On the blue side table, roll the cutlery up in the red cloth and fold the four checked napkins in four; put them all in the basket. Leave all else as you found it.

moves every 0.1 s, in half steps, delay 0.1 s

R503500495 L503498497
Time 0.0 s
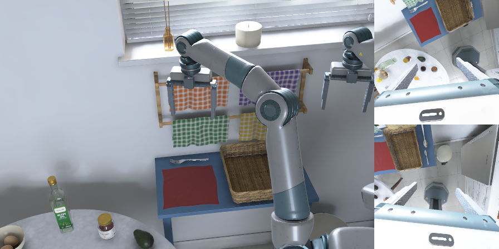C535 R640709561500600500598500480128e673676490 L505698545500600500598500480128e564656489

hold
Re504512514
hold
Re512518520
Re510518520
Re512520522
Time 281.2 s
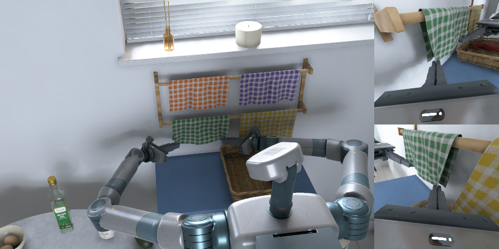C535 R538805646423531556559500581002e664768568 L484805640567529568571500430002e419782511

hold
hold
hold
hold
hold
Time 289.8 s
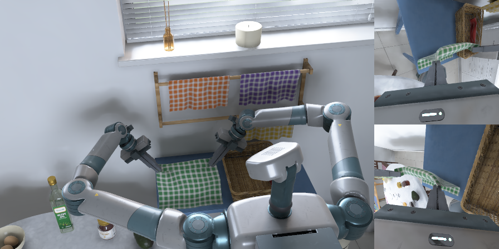C535 R521794589443582494582557508002e641727573 L465794584557582505582443508002e407744497

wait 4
R502504508 L502502506
R502510516501500498500 L502510516501500502500
R503522526502500493500 L503520526
R504530532502500491500 L504528532501498504500
R506536531502500491500 L504534532499498504500
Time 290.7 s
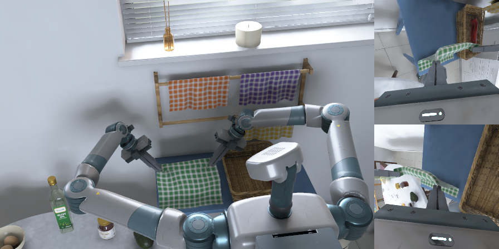C535 R521797592445583494583555508002e640729574 L465797587556582505582443508002e408745500

R507538527502500491500 L505538528500498506500
R506540523502502491500 L506542521
R507544517501502489500 L507546517502500506500e510510522
R506548513501500489500 L506548513502500506500e512508522
R508548508503500489500e472510503 L505546509500500506500
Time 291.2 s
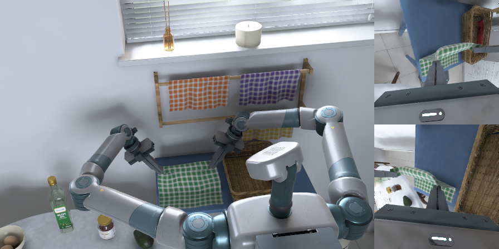C535 R522807598452587495587549508002e634733575 L466807593553584505584446508002e411747506

R508544498503500489500 L506544498500500506500
R507534488 L507534488
R507530471502500491500 L507532471
R507530459500500494500 L507528459501498502500
R510528452500500492500 L507526450
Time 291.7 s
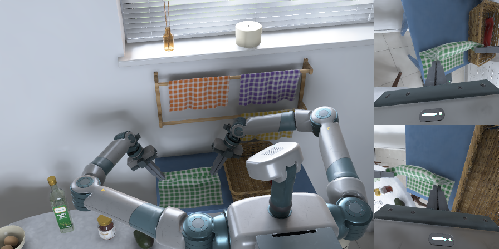C535 R523815595457590496590543509002e631733575 L467815590551586505586449508002e410749504

R511526447500500494500 L508526446
R509526448500500494500 L509526448499500502500
R507528450500500494500 L508528452
R506530455500500494500e485496500 L506528455
R507530457e484498500 L505530457
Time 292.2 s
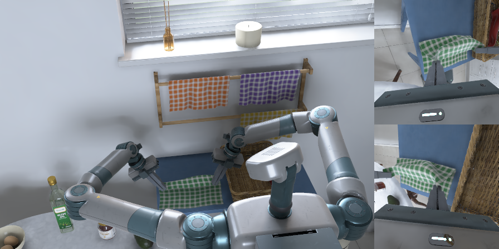C535 R524821586461592497592539509002e631732575 L468821581550587505586450509002e407751498

R507530457501500496500e484498500 L505530457
R507530459501500496500e484500500 L505530457
R506534461501500496500 L506532461
R505534464501500496500 L505534464
R504530470499500496500 L505528472
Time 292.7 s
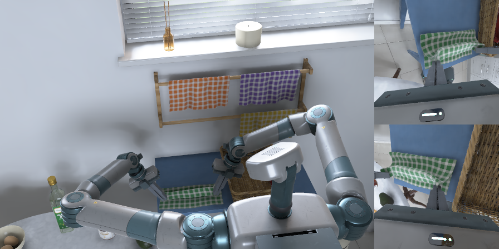C535 R525829577464593497593536509002e627731575 L469829572550587505586450509002e404753490

R504520478499500496500 L503520481
R505512488 L503510487
L502504493
hold
hold
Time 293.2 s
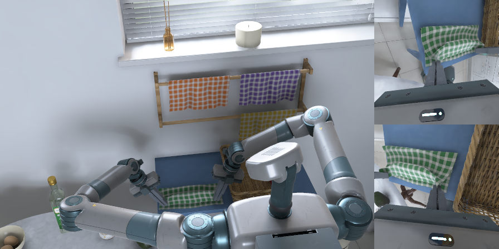C535 R525832574466594497593534509002e625732575 L469832569550587505586450509002e404754489

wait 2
R503492489501500504500 L501492489501500496500
R505486480500500506500 L503486481502500491500
R505486474501500510500 L501486475502500485500
R506490476499500511500 L503490474502502483500
R505500482499500513500 L501500481502502483500
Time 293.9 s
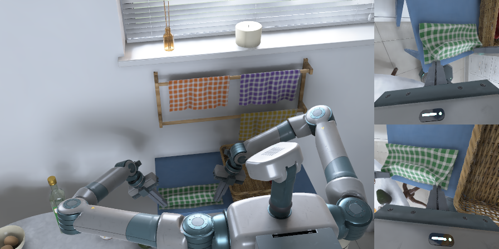C535 R525830572462593497592538509002e628732575 L469830566555584506583445508002e403755486

R505506488497500513500 L501506487502500483500
R506512492499500511500 L500512494502500485500
R503516495499500511500 L499516496503498487500
R503518503 L499516504501500489500
R501518510500502506500e507520502 L499516511502500491500
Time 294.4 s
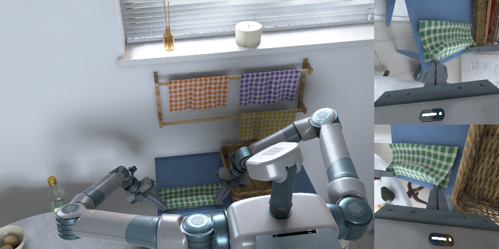C535 R526832570455589496589545509002e633735575 L469832564564577506576436507002e402757482

R501512510 L501510512500500494500
hold
R502498501500500500500
hold
hold
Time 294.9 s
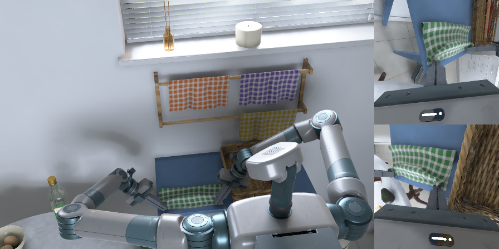C535 R526835572453588496588547508002e634738576 L469835566567574507574433507002e403758483

hold
R503498497502500491510 L498496499499500504510
R507498496501500481517 L495494497500500508519
R509496495503500474500 L490492494499500511500
R510498497503500472500 L486496493499500513503
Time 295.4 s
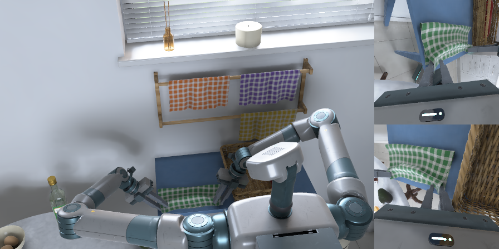C535 R527834571461592496591540509019e630735576 L468834566564576507576435507020e402758483

R512494499501500475500 L482494495497500513500
R514494498503500479504 L479492493497500513500
R518490497501500481500 L475486490497500513500
R519486495504500482500 L470482489499500513503
R519480495502500483500 L468478490500500515500
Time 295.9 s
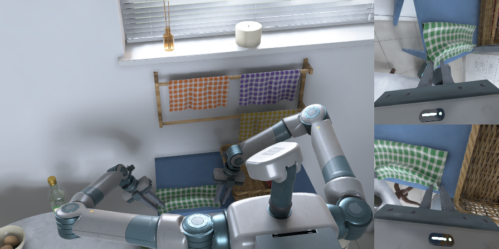C535 R529833571475597498596526509023e623730575 L464833565558581505581442508026e402756482

R515476494502500485506 L471474491500500515504
R511462493501500489500e485466492 L477460490498500517500
R510448491500500494504e497462490 L480442489497500519503
R509430489e507454488 L482424486498500523500
R508422490500500500503e513456488 L486412487498500523503
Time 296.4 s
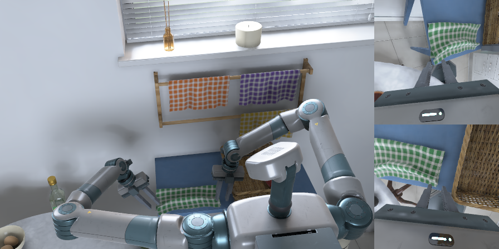C535 R531826570483599498598517509033e619723573 L458825563548588505587452508033e401753479

R502420493500500500500e509458487 L492414492497500521500
R496426499e503464489 L498418499497500519500
R482432511499498498500 L506428509497500519500
R471436524501500496504 L513434519498500517504e513468546
R456440537501500496500 L523440531498500517500
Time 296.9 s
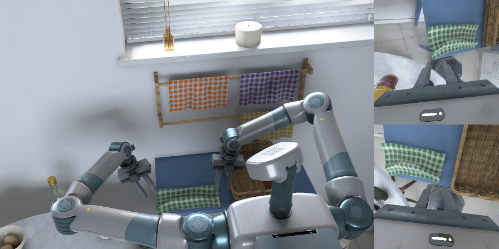C535 R529810571484599498598516510040e620713570 L457807563532595504594468509040e402746482

R449444541501500496500 L526446536498500515500
R461462531 L522462527
R479480516 L514478515500500506500
R495492503500500500500
R501496498 L503496497
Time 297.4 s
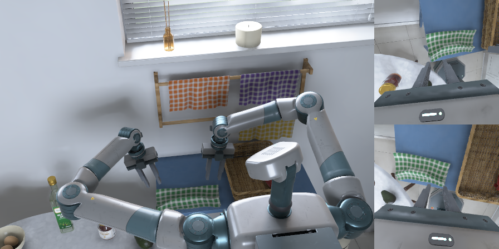C535 R522803577486599498599514510040e613712569 L460800569525597503596474510040e405742491

hold
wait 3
R504500499
hold
hold
R500498500502492499500 L504500501501508502500
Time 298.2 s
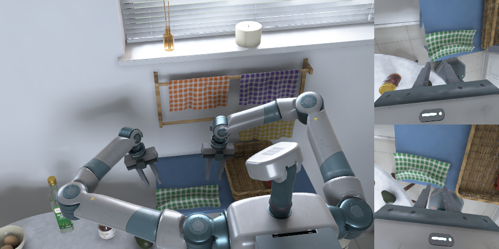C535 R522803577486599498599514510040e613712569 L460800568525597503596474510040e405742491

R498498501502484499503 L509500504502518501500
R496500499504472499500 L514500507503530503500
R494502502503464497500 L517500508503538505503
R492502502503458497500e480520503 L519502509504542507500
R492504502503456497500e480520503 L519504509506544507504
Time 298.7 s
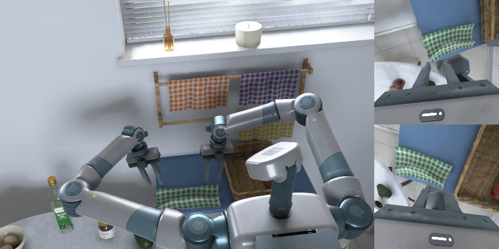C535 R521803577488599498596512526043e612714570 L462801570524597500597476493043e406742494

R492506500503454497500e480520503 L517508508506544507500
R494508500503456497503e481524505 L517508508506544507500
R494510502503456497500e481526505 L517510508506544507500
R494510502504456499500e483524505 L519512507506544507500
R494512502504456499500 L519514507506544507500
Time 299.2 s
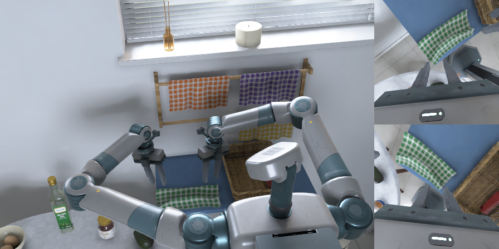C535 R519805578491600496581509558046e608719571 L466803572518598497589482458044e409742502

R494514500504456499500 L518516505506544507503
R494516500503456497500 L516518506506544507500
R494516502503456497503 L516520506506544507504e514502527
R494518502503456497500 L516520504504544507500e513498525
R496518499504456499500 L516522504504544507500
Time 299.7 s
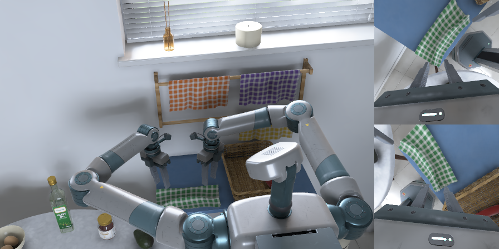C535 R518809579494600496558507581049e605724571 L469807574512599496572488431049e412742507

R496520499506456498500 L516522504506544507500
R496520499506456498500 L516524504506544507500
R494522500503456497500e479520499 L516526504506544507500
R494524500503456497503 L515526502506544507503
R496524499503456497500 L513526503506544507500
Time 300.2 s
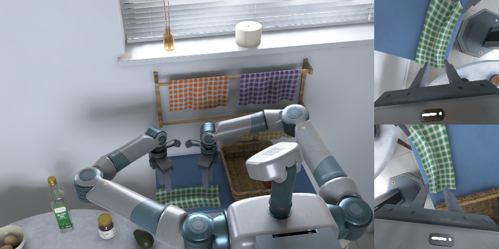C535 R516814579497600497529503596051e601728571 L472813575506600497546494411049e414744511

R496526499503456497503 L515528500506544507504
R497526497503456497500 L515530500504544507500
R496528499504458499500 L515530500504542507500
R498530499504464499500 L513532501503536505500
R498532499504472499500 L513534501505528503500
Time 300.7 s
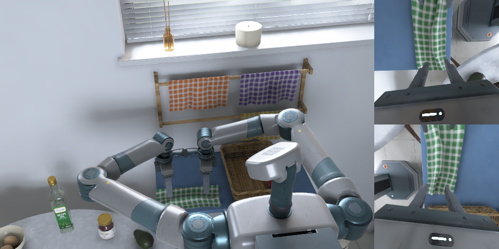C535 R515819579499600499500501600054e599732572 L474819575501600499519498402053e415746514

R497540497e481524499 L515542500502516501500
R495548497502492499500 L515548500
R495558497 L512556499
R498562499 L512560499e508522512
R499552498 L508552500
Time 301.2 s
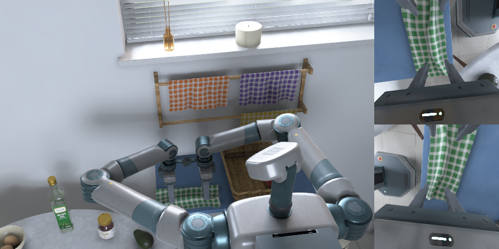C535 R514831579500600500490500600054e595739572 L476831576500600500510500400053e417751517

R499538498 L508538500
R499520498 L506520498
L503508497
hold
hold
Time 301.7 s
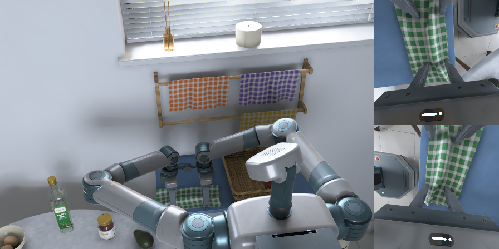C535 R513836579500600500490500600054e595743572 L477836576500600500510500400053e417753517

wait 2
R503502497 L502500499
R503506497 L502504499
hold
R502506499
hold
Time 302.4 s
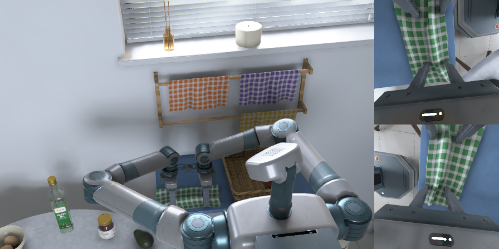C535 R513837579500600500490500600054e595744572 L477837576500600500510500400053e418753518

R502504499 L501500498
R502504499500500500497
R502502499500500500506 L501502498500500500505
R501502502 L502502499
R501502504500500500506 L501502502500500500509
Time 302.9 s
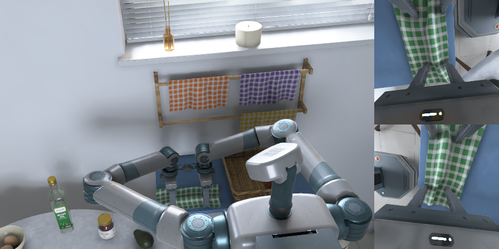C535 R513837579500600500490500600060e595744572 L477837576500600500510500400058e418753518

R502502506 L501502504
R502500506500500500506 L501502504500500500504
R500500508 L502502506
R500500508500500500506 L502500506502500501504
R500502508 L502500506
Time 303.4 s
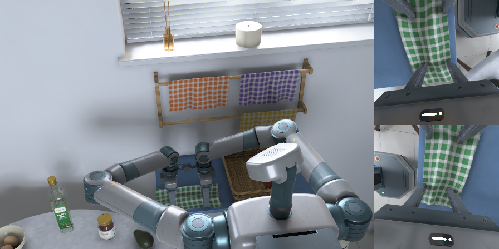C535 R513837580500600499490501600076e594745572 L477837577500600500510500400070e418753518

R500502508500500500506 L502502506500500500504
R502502508 L502502506500500500500
R502502508500500500506 L501500504500500500504
R502502508 L499500504
R502502508 L499500504
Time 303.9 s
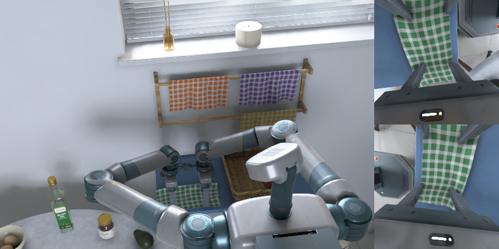C535 R513837582500600499490501600087e594745572 L477837578500600500510500400078e418754519

R502502506 L501502504
hold
hold
hold
R500486500500506500495 L498488499500500500497
R499470498500512500490 L494472500502500499492
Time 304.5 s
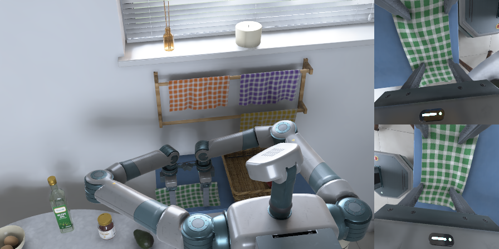C535 R513837583500600500490500599087e594745572 L477837579500600500510500400078e419754519

R498448499502522501490 L485452498
R497434497502528501491 L482438496
R493442496502532499500e492466494 L480436495502498499500
R491460498500536500496e488474493 L478444496501494498494
R489478499500540500500 L474452497502488493500
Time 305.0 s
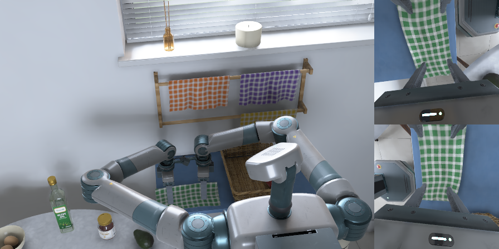C535 R512827583500600501508499600064e594738571 L473827578500600501510501401064e416749515

R487488499500544500497 L470460496502484491497
R485490500500546500500 L467464494504482491500
R484490500500546500497 L467466494504482491496
R484490502500546500500 L466468497504482491500
R482490501500546500496e472496489 L464470497503482489496
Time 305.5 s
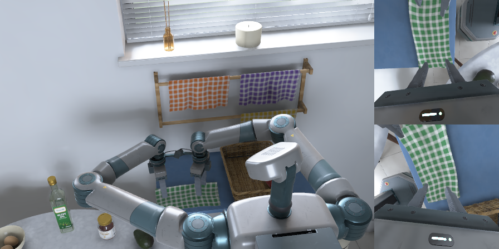C535 R508825583500600500539500592058e590737570 L467819578507600503522502402057e411747507

R480492503500546500500 L464474497503482489500
R478494504500546500497 L462474496504482491497
R478494504501546502500 L464474495504484491500
R478494504501546502497 L464474497504484491496
R480494503501546502500 L466474497504482491500e487496466
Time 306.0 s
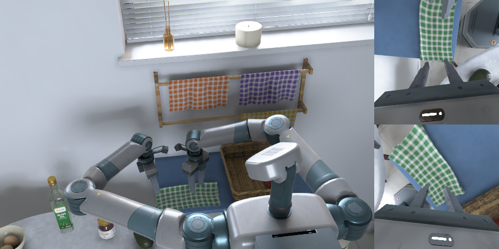C535 R504824584500600500567500574048e585736568 L458814577514599507534502406046e407747498

R480496501500546500496 L466472499504482491497e487494466
R480496501500546500500 L468470498504482491500e490492472
R480498501500546500500 L471468500503482489497
R482498501500544500500 L475466500503482489500
R484498502502542499500 L476460502507482486500
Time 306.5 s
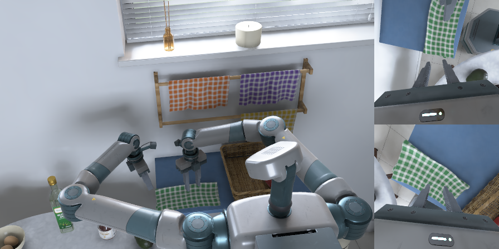C535 R499823585500600500587500550044e580736566 L452809577519598511545501411040e405746492

R486506502502536499500 L480456503512484482500
R487514499500530500497e476514488 L479452508515484479500
R487526499501526502500e477518490 L481446513518484476500
R489534499501524502500 L482442519518484474497
R489542499501524502500 L484438525520484474500
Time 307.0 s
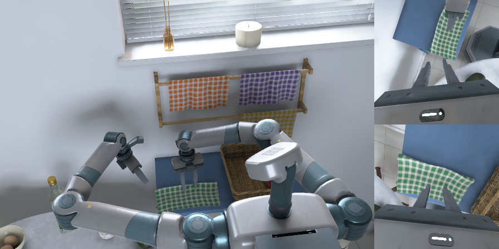C535 R496825586501600500597499526041e576738564 L447800579530593522556501417040e402746483

R489546499500522500500 L486438526518484474500
R492538500500518500500 L489448522517488479500
R496530499502514499500 L494460516512490484500
R499514498 L498476507
hold
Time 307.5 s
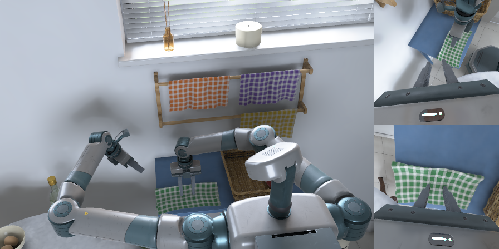C535 R493834586501600500599499511041e572744562 L444789584542583536564501423037e401747477

R501500498 L502494499
hold
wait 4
R503496497
hold
hold
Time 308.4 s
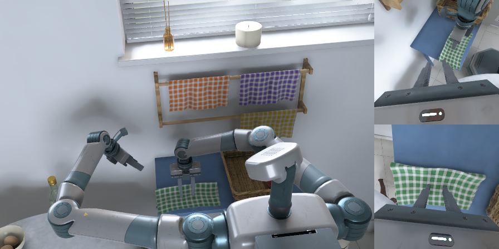C535 R493835586501600501600499509041e572744562 L443788585543582538565501424037e401747476

R501496498
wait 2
R501500498498500501500
R501506498
R499512498499500502500
R499514498
R499512498
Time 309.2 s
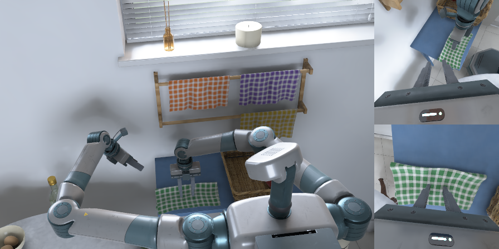C535 R493836586500600500600500510041e572745562 L443788585543582538565501424037e401747476

R499508498
R499508498
hold
R501506498
hold
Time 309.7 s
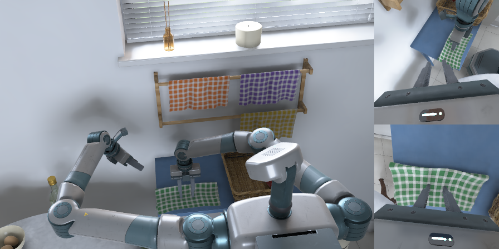C535 R493837586500600500600500509041e572746562 L443788584543582538565501424037e401747476

R502504499
hold
R501504498500500500494
hold
R501504498
hold
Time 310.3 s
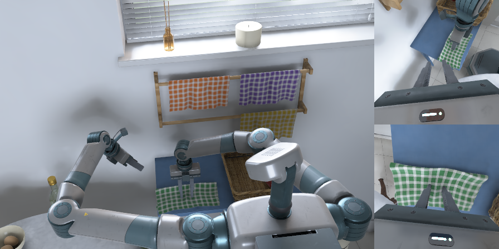C535 R493837586500600500600500509036e571746562 L443788585543582538565501424037e401747476

R501504498500500500495
hold
hold
hold
R503506497500500500494
hold
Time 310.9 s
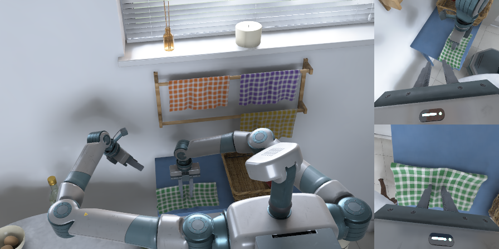C535 R492837586500600500600500509026e571746562 L443788585543582538565501424037e401747476

R503504497
hold
R503504497500500500494
hold
hold
hold
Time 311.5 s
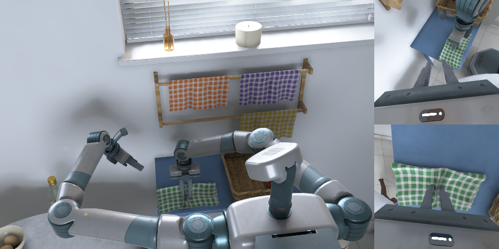C535 R492837586500600500600500509021e571746562 L443788585543582538565501424037e401747476

R504506499500500500494
hold
R504504499
hold
R503504497500500500495
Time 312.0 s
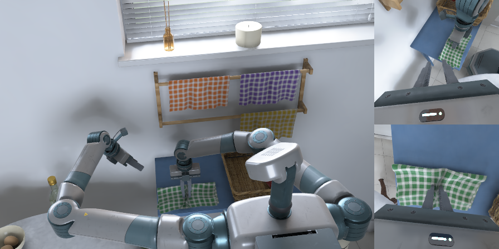C535 R492837586500600500600500509015e571746562 L443788584543582538565501424037e401747476

hold
R503506497
hold
R503504497500500500496
hold
hold
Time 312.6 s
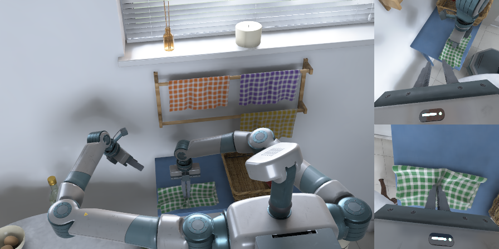C535 R492837586500600500600500509006e571746562 L443788584543582538565501424037e401747476

hold
R504506499
hold
R503504497
hold
hold
R503506497
hold
hold
R504504499
hold
hold
R503506497
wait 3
R503504497
hold
hold
R504506499
hold
R504504499
hold
hold
R503506497
hold
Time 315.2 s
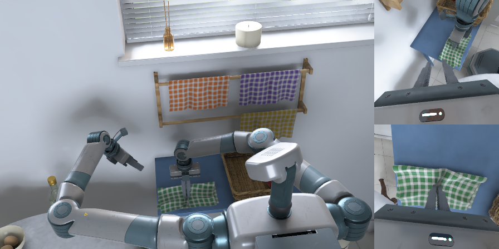C535 R492837586500600500600500509005e571747562 L443788585543582538565501424037e401747476

hold
hold
R503504497
hold
hold
hold
R504506499
hold
hold
R503504497
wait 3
R504506499
hold
hold
R503504497
hold
hold
R503506497
hold
hold
R504504499
hold
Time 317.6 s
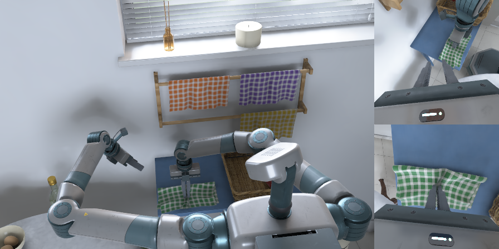C535 R492837586500600500600500509005e572747562 L443788585543582538565501424037e401747476

hold
R503506497
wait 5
R504502499
R504502499500498500500
hold
R503500497500498500495
R503496497500500500500
R503488497
R503480497
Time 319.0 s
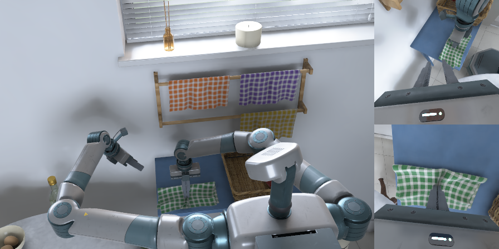C535 R492837586500600500599500510002e572747562 L443788585543582537565501424037e401747476

R503472497
R503466497
R504464499
R502464499
R502468499
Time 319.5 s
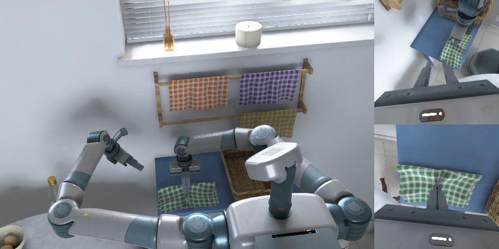C535 R493831586500600500600500510002e573743563 L443788585543582538565501424037e401747476

R501472498
R503478497
R503486497
hold
hold
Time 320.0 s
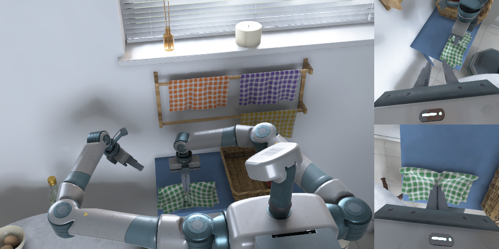C535 R493827586500600500600500510002e573741563 L443788585543582538565501424037e401747476

hold
R501504498
R501510498
R501516498
R502522499
R502524499e488516495
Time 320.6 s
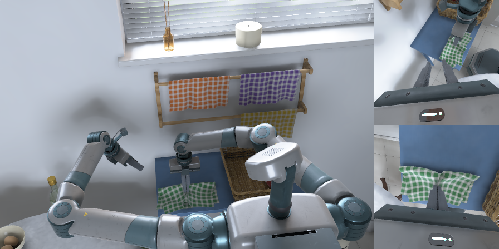C535 R493829586500600500600500510002e573742563 L443788585543582538565501424037e401747476

R503526497
R503526497
R503526497
R502520499
R502514499
